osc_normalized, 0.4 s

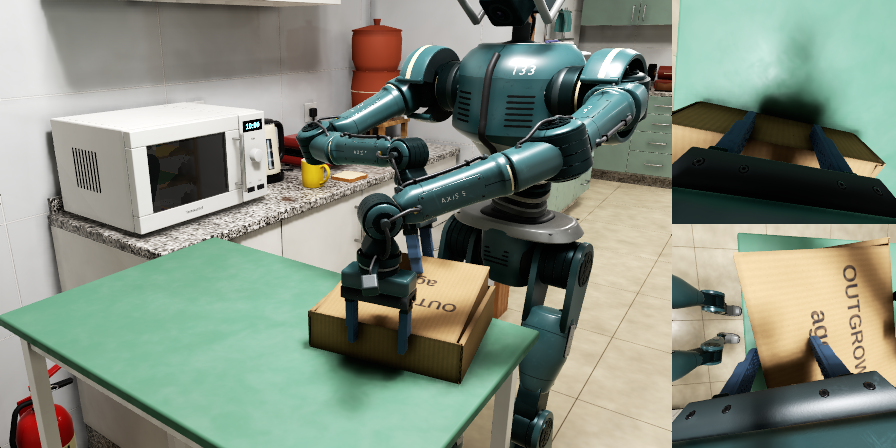R 389 29 107, 9 28 -96, 93 32 18, 70. L 593 91 53, 0 1 -100, 32 -95 0, 76. Base. Camera 1234 627 528, -68 -66 -32, -70 71 0

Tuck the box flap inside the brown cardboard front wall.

[0.001, 0.005, 0.026, -0.203, 0.314, -0.012, -0.27, 0.000, 0.000, 0.000, 0.000, 0.000, 0.000, -0.37, 0.000, 0.000, 0.000]
